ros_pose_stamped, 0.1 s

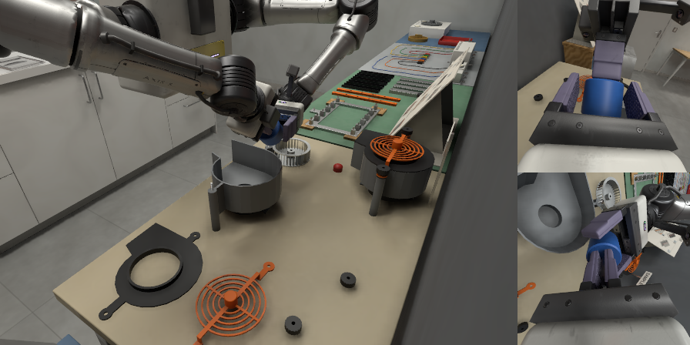R 386 -163 249, -12 72 -68, 7 69 72, 8. L 384 -140 231, 16 -99 0, -99 -16 0, 72. Base. Camera 711 -693 535, -45 71 -54, 85 53 -1
right_pose: {position: {x: 0.3864, y: -0.1631, z: 0.2493}, orientation: {x: -0.009, y: -0.917, z: -0.394, w: 0.069}}
right_gripper: {position: 0.0076}
left_pose: {position: {x: 0.3839, y: -0.1397, z: 0.2306}, orientation: {x: 0.538, y: -0.458, z: 0.537, w: 0.461}}
left_gripper: {position: 0.0721}
base: {forward: 0.0000, left: 0.0000, turn_left: 0.000}

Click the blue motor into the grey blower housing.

right_pose: {position: {x: 0.3865, y: -0.1637, z: 0.2505}, orientation: {x: -0.009, y: -0.916, z: -0.396, w: 0.069}}
right_gripper: {position: 0.0000}
left_pose: {position: {x: 0.3827, y: -0.1298, z: 0.2306}, orientation: {x: 0.538, y: -0.458, z: 0.537, w: 0.461}}
base: {forward: 0.0000, left: -0.0001, turn_left: 0.000}
